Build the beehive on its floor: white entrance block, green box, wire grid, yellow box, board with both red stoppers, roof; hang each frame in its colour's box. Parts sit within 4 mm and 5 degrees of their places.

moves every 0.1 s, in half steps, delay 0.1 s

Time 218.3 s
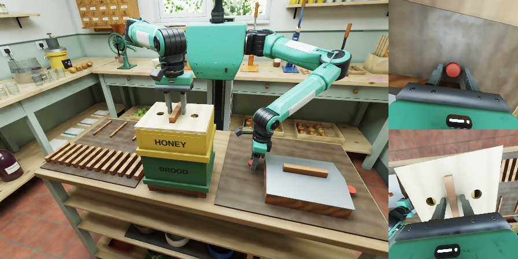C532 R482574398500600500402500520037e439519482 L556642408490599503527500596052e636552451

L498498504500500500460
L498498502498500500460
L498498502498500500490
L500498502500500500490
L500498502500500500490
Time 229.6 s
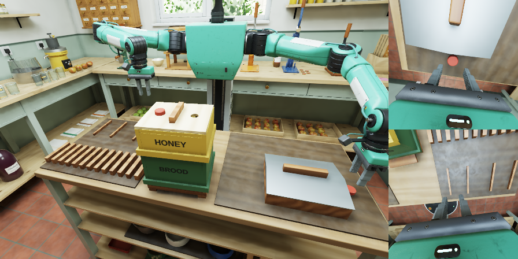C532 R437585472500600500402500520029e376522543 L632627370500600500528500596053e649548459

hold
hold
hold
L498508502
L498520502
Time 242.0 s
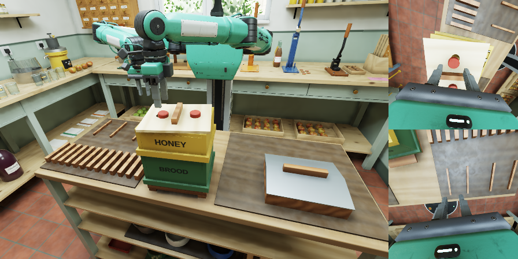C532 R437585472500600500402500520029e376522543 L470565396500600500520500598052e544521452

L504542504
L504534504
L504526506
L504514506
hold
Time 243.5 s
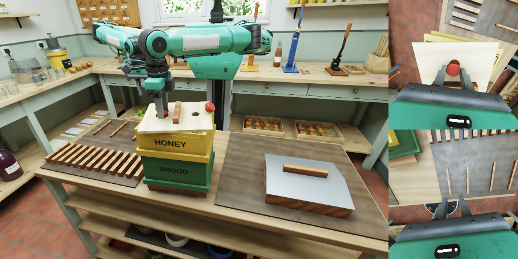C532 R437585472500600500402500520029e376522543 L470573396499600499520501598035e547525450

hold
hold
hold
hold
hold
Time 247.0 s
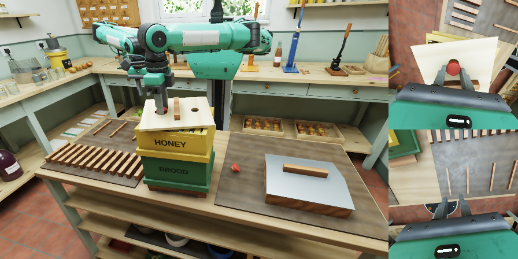C532 R437585472500600500402500520029e376522543 L470570396500600500520500598034e546523451

hold
L504496504
hold
hold
hold
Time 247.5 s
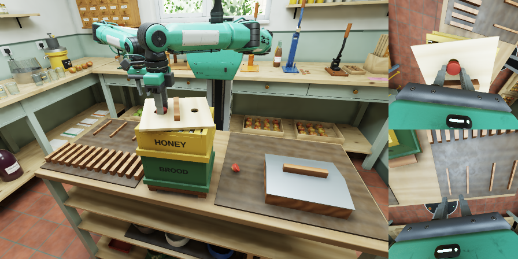C532 R437585472500600500402500520029e376522543 L470570396500600500520500598034e546523451

hold
hold
hold
hold
hold
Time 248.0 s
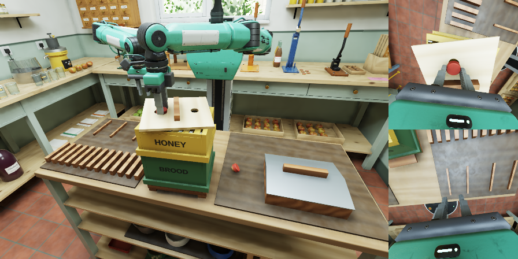C532 R437585472500600500402500520029e376522543 L470570396500600500520500598034e546523451

hold
hold
hold
L504502504
L504508504
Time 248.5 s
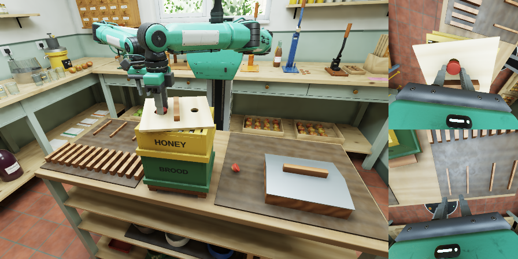C532 R437585472500600500402500520029e376522543 L470570396500600500520500598034e546523451

L504510502
L504510502500500500516
hold
L506502503
hold
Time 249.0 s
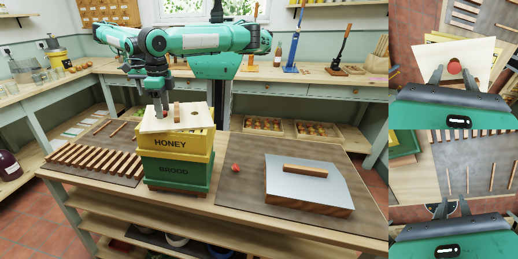C532 R437585472500600500402500520029e376522543 L470573396500600500520500598050e547525451

L504494504
L504480504
L504466504500498500486
L504458504500490502500
L506458503500484502500
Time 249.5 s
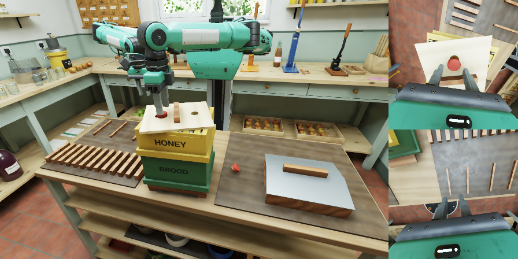C532 R437585472500600500402500520029e376522543 L470567396499600500517500599036e546522451

L510470503500476500500
L510488503500468500500
L510498503500466500500
L510498503500466500500
L512496505500466500500
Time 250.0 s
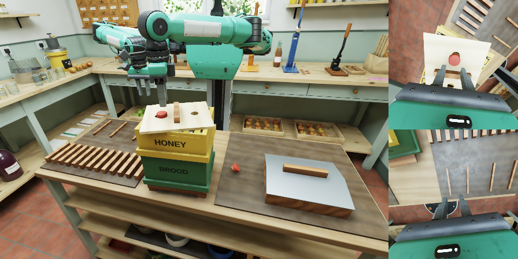C532 R437585472500600500402500520029e376522543 L472563396500600500488500599036e548520451

L512496505500464500500
L512496503500464500500
L510498505500466500500
L510498505500466500500
L510496503500466500500
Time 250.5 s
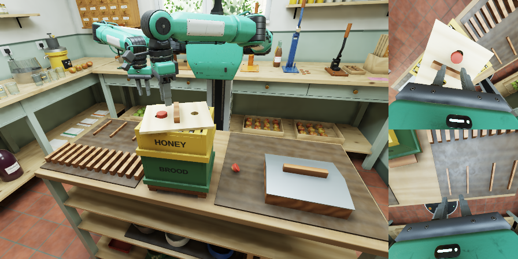C532 R437585472500600500402500520029e376522543 L474563397500600500456500590036e551519450

L510496503500466500500
L510498503500466500500
L510498503498466500500
L510496505498466500500
L512496505500466500500
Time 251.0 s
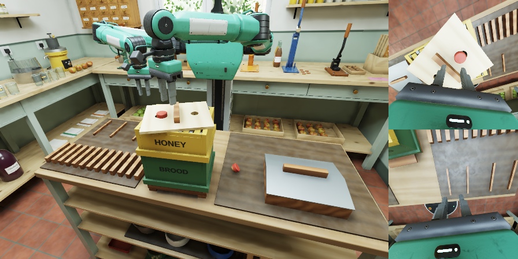C532 R437585472500600500402500520029e376522543 L476562397500600499429500570036e554517449

L512498503500466502500
L510498503500466500500
L510498503500466500500
L510498505500464500500
L510496503500464500500
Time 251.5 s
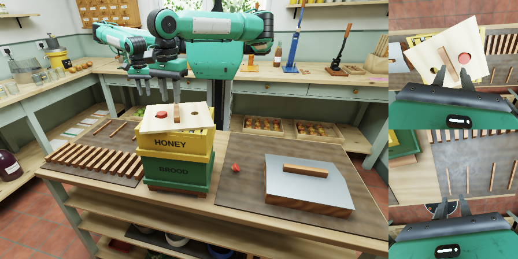C532 R437585472500600500402500520029e376522543 L478562398500600500410500543036e557517448

L510496503500466500500e498494502
L510496503500466502500
L510496503500466502500
L510498505500466500500
L510498503500466500500
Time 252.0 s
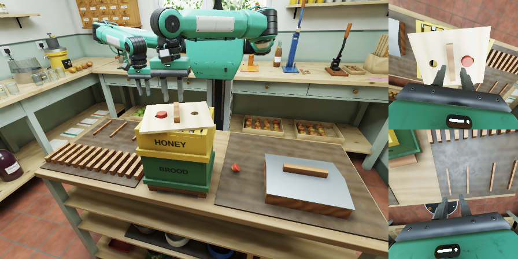C532 R437585472500600500402500520029e376522543 L480562398500600500401500510036e560515448

L510496503500470500500
L508496503500478500500
L506498503500486500500
L504500502500492500500
L504498502
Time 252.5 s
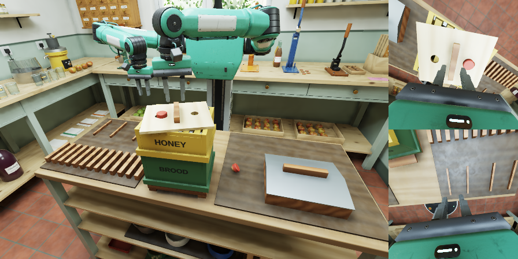C532 R437585472500600500402500520029e376522543 L481562398500600500400500491036e561514448

hold
hold
L504508504500500500492
L504520504500498500500
L504528502
L502530502
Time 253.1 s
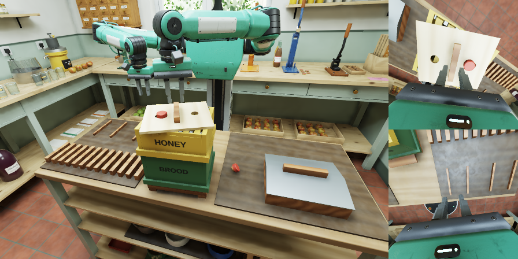C532 R437585472500600500402500520029e376522543 L481565398500600500400500490028e562516447

L502528504
L502526504
L504522504
L504518502
hold
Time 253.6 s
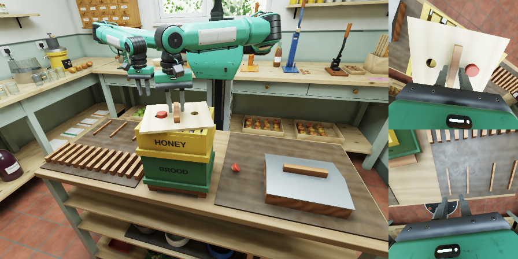C532 R437585472500600500402500520029e376522543 L481572398500600500400500490028e562519446

L502500502
L502498504500498500472
hold
hold
hold
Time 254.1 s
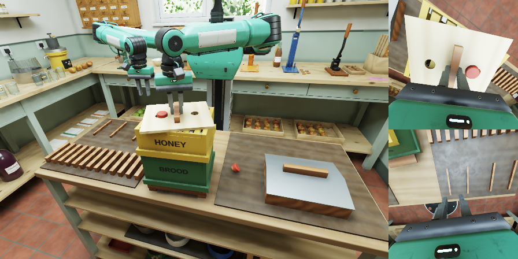C532 R437585472500600500402500520029e376522543 L481573398500600500401500489018e562519446

hold
L502500500
hold
hold
hold
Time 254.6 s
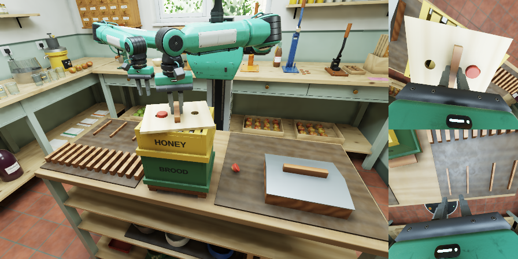C532 R437585472500600500402500520029e376522543 L481573398500600500401500490018e562519446

hold
hold
hold
R506496496502504500524 L504494502
R509492487504510498500 L504490504500502500500
R514486475507518493500 L504490502500504500500
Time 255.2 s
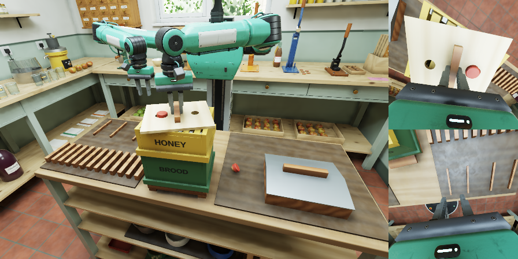C532 R437585470501600501403501524053e377521541 L481573398500600500400500490018e562519446

R517482466509524491500 L504492502500506500500
R521480460511528491500 L504494502500506500500
R521480458513530491500 L504496504498508500500
R521480458513530491500 L504496504498508500500
R521478460513528491500 L504496502500506500500
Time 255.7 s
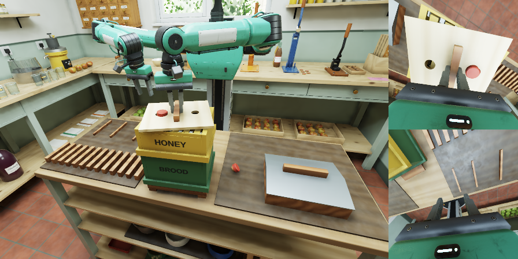C532 R442580459512599511413505549053e382519530 L482572398500600499400500497018e563519446

R523478458513528491500 L502496502500506500500
R523478458513530491500 L502498504500508500500
R521478458511530491500 L504498504500508500500
R521480458511528489500 L504496502500506500500
R521480458513528489500 L502496502500506500500
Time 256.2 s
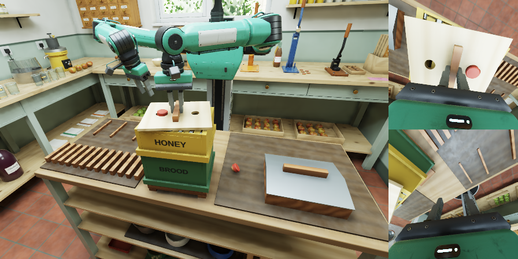C532 R447574447526595519430505571053e389519520 L482572398501600500400501503018e563519446

R520480456513530491500 L502498504500508500500
R522480456511530491500 L504498504500506502500
R522480456509528489500e529500463 L504496502498506502500
R522482456509528487500 L504496502498508500500
R522486454507530487500 L504498504500508500500
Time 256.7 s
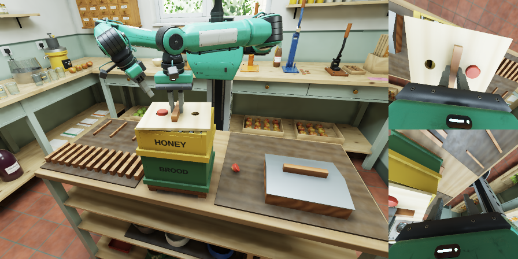C532 R453569434541589520453502588053e396519511 L482572398500600499401500510018e563519446

R522490454505530486500 L502498504500506500500
R522492452503530484500 L502498502500506500500
R520492452503530484500 L502496504500508500500
R520492454503530486500 L504496504500508500500
R522492454503530486500 L504498502500506500500
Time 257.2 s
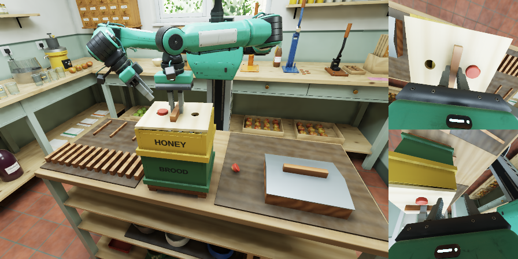C532 R458568420558581509481502598053e399523505 L482572398500600499402500517018e563519445

R522492452503530484500 L504500502500506500500
R520494452503528484500 L504502504
R520494452501528484500 L502504504
R520494452499530484500 L502504502
R518496456499528486500
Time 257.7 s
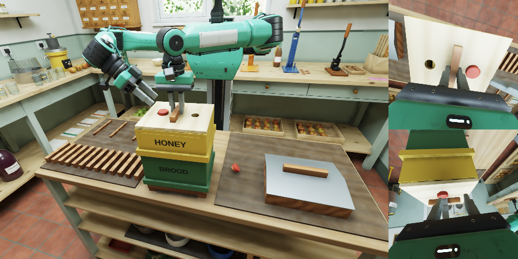C532 R463566406570571493509501600053e402527502 L482573398500600499402500520018e564520445

R513496469499520490500 L502504502
R508498481499512494500
R503498492
R504498498
R502498500500502500500
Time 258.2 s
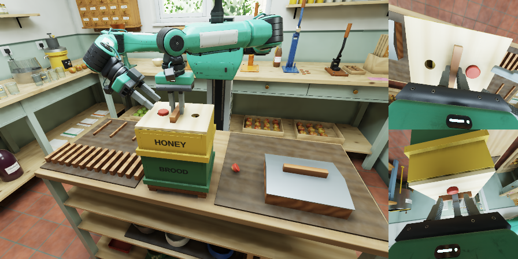C532 R465566401573567485519501598053e403529501 L482573398500600499402500520018e564520445

R502498502 L502504504
hold
hold
hold
hold
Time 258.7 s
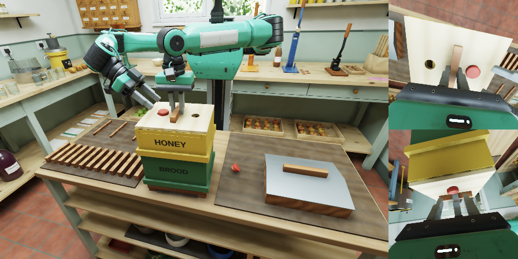C532 R465566401573567485520501598053e403529501 L482573398500600499402500520018e564520445

R500498502
hold
R500500502
hold
R500498502
hold
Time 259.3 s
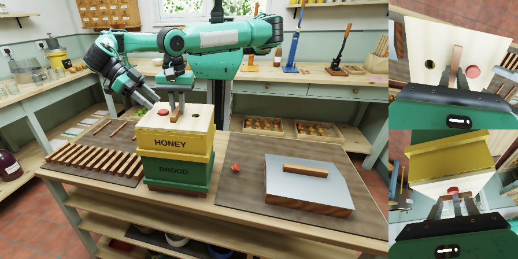C532 R464566401573567485520501598053e403529501 L482573398500600499402500520018e564520445

hold
hold
hold
hold
R510504501 L500506504
R518510500 L500508504
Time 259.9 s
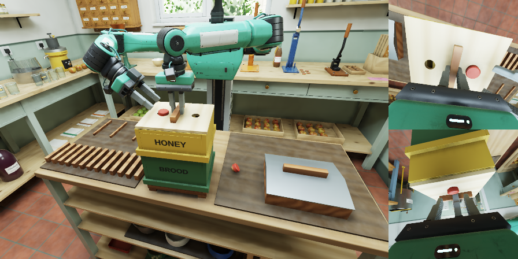C532 R465566401573567485520501598053e403529501 L482573398500600499402500520018e564520445

R524514498 L502510502
R524516498 L502512502
R520516498
R516514497
R514512499
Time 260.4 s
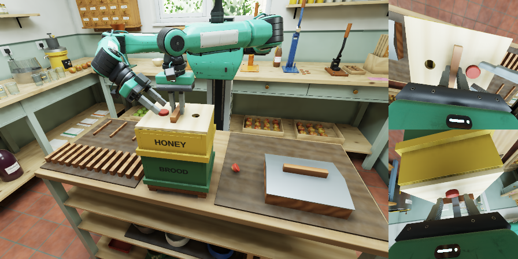C532 R470571400573567485520501598053e405531499 L482573398500600499402500520018e564520445

R512512499
hold
hold
R500498502500500500460
R500498502500500500460
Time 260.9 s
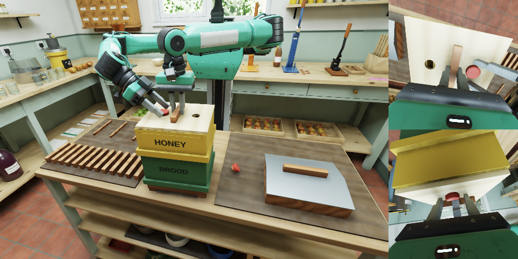C532 R472572400573567485520501598042e405532498 L482573398500600499402500520018e564520445

R500498500500500500460
R502498502500500500490
R502498502500500500490
R502498502500500500490
hold
hold
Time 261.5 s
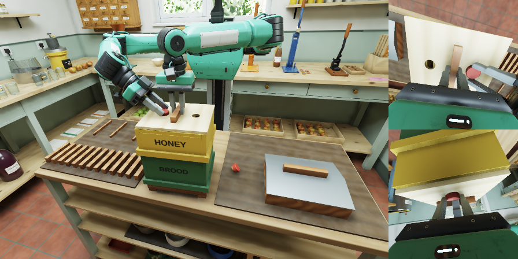C532 R472572399573567485520500598034e405531498 L482573398500600499402500520018e564520445

hold
hold
R500498502
R500494502
R500490502
R500488502
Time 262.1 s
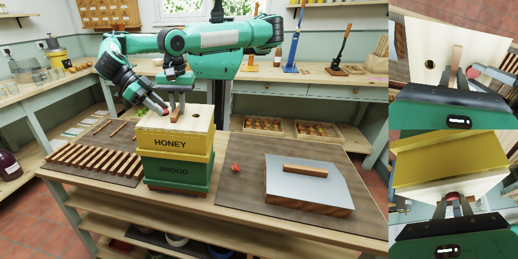C532 R472572399572567485520500598034e406531498 L482573398500600499402500520018e564520445

R500484504
R500482504 L500512504
R502480504
R504478504
hold
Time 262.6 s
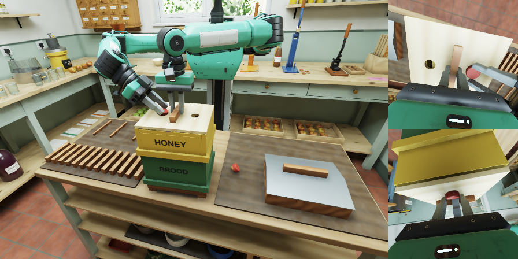C532 R472571399572568485520501598034e405530498 L482573398499600499402499520018e564520445

R504482502
R502484502
hold
hold
hold
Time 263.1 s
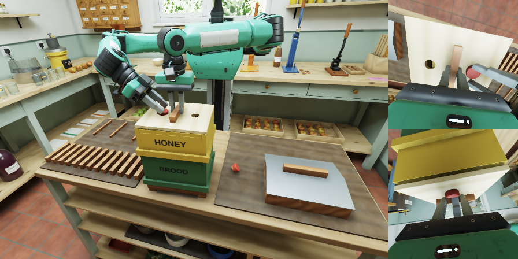C532 R472569399573567485520501598024e406530498 L482573398500600499402500520018e564520445

R500498504500500500476
hold
hold
hold
hold
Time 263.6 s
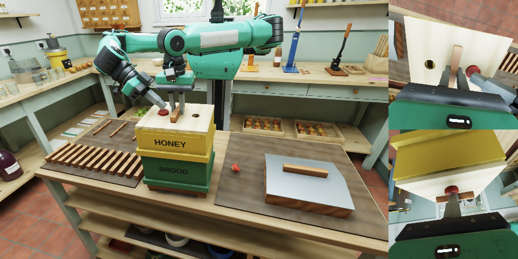C532 R472569400573567485520501598000e405530498 L482573398500600499402500520018e564520445

hold
hold
L500512502
hold
hold
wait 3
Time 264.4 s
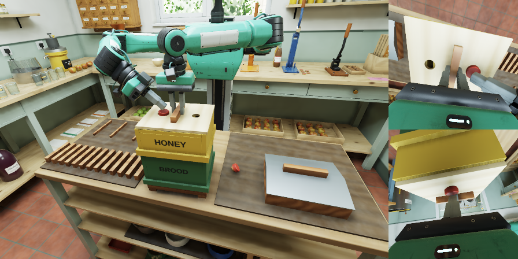C532 R472569400573567485520501598000e406530498 L483573398500600499402500520018e564520445

hold
hold
hold
hold
hold
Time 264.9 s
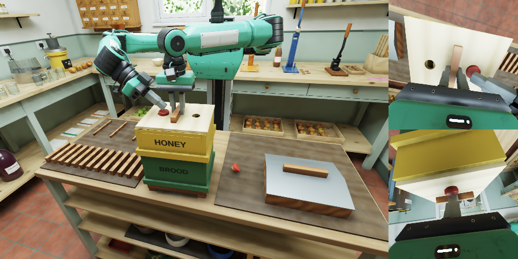C532 R472569400573567485520501598000e406530498 L483573398500600499402500520018e564520445

hold
hold
hold
hold
hold
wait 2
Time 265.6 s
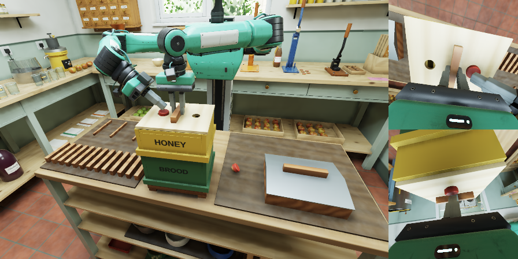C532 R472569400573567485520501598000e406530498 L483573398500600499402500520018e564520445

hold
hold
hold
hold
hold
L498508504
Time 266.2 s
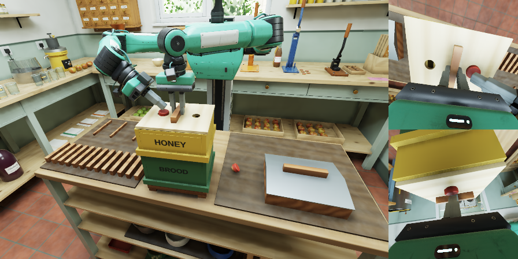C532 R472569400573567485520501598000e405530498 L483573398500600499402500520018e564520445

hold
R500498502
L500498502500500500500
hold
hold
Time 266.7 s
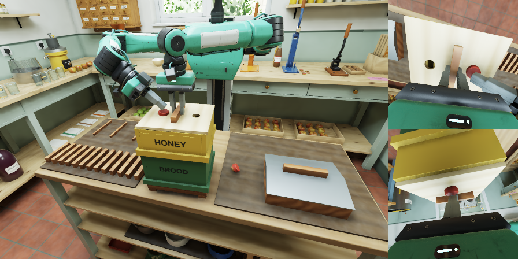C532 R472569399573567485520501598000e405530498 L482573398500600499402500520018e564520445

hold
hold
hold
hold
hold
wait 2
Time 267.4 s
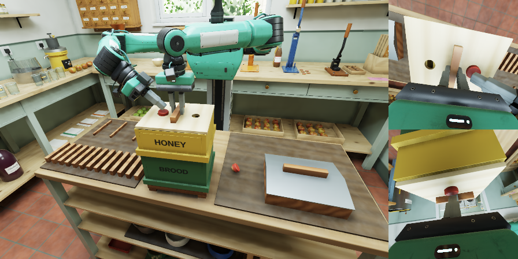C532 R472569399573567485520501598000e405530498 L482573398500600499402500520018e564520445

hold
hold
hold
hold
R496494504 L502500502500500500511
R490488505
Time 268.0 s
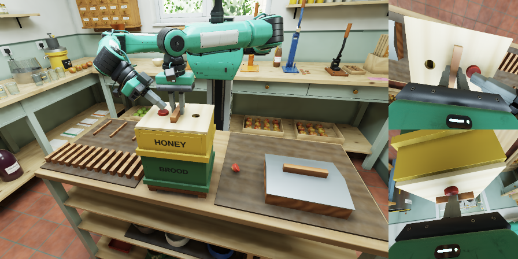C532 R471569400573567485520501598000e405530498 L482573398500600499402500520019e564520445

R486484505
R486484505 L502496504
R486482505 L504482504
R486482505498498502540 L508464499
R491488507496490504540 L508438501
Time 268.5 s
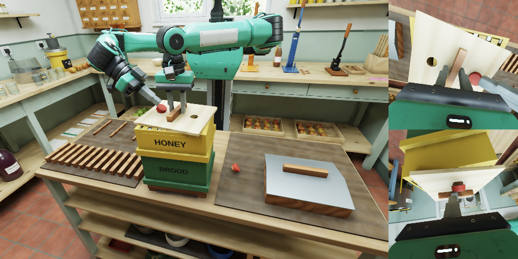C532 R467564400572567485519501598004e404528500 L482570398500600499402500520029e564518446

R497494506495484508540 L514422503
R499496506493480511540 L535434505
R501496506491476511540 L556462503500502500500
R502496504489476513528 L578496501500504500500
R500496502489476513500 L593524502500504500500
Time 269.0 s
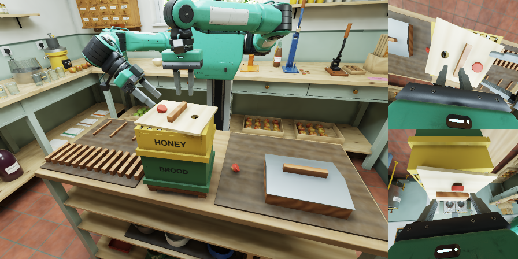C532 R465564401568573493499510600093e408526497 L494557398500600499402500521029e575511445

R500496504491476513500 L599538504
R499498506491476513500 L597540504502504500500
R497498506489476513500 L595540506
R496498504489476513500 L591540506500504500500
R497496506491476513500 L579550503
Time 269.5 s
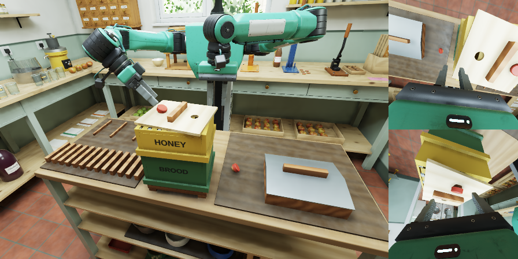C532 R465563402559581501474518595093e413524494 L520569399499600499403500525029e603516443

R496496504491476513500 L562562503502502500524
R496498504491476513500 L548578502e536536499
R494498504489476513500 L540588503e530536499
R496496504489476511500 L536590503500502500500
R496498504491476511500 L539592505
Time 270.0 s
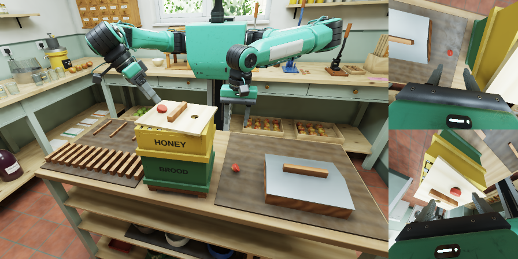C532 R463563402548587506451522584093e417521491 L534591399499600500403500526053e615526444

R500500504491476513500 L538592503
R502500502489476513500 L538594503500502500500
R502498502489476513500 L536588503
R502498502491476513500 L534582503
R502500502491476513500 L524560502
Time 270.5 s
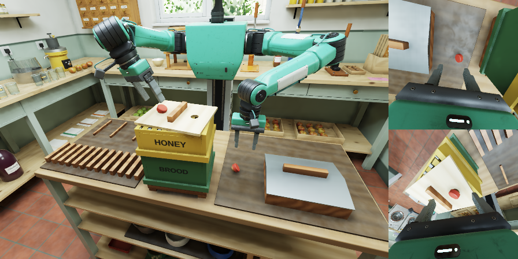C532 R464563402536593507430521568093e421519489 L544617399500600500404500527053e622538445

R502500502489476513500 L514534503
R500500502489476511500 L506514503
R500500502491476511500 L502504504
R502498502491476513500 L500500502
R502498500489476513500 L500498502500502500500
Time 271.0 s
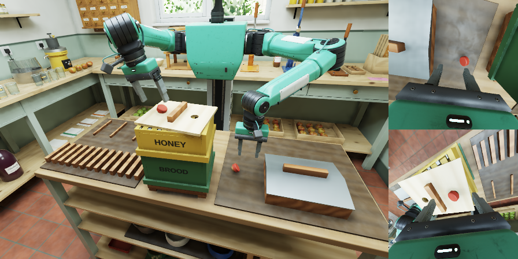C532 R464564402523597505414518548093e424516489 L546622399499600500404500527053e624541445

R502498500489476513500
R502498502491476513500
R502500502491476511500
R502500500491478511500
R500498500493484509500
